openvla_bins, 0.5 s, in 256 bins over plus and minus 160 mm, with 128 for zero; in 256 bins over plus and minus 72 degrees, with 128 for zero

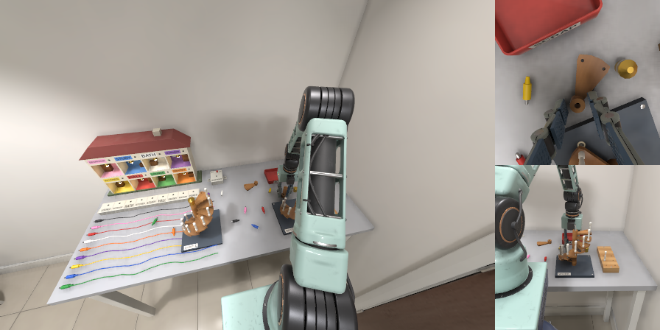R 194 150 881, 0 73 68, 100 -3 4, 34. Base. Camera 729, 0 -74 -67

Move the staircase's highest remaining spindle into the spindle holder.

128 119 120 128 129 129 67 128 128 128
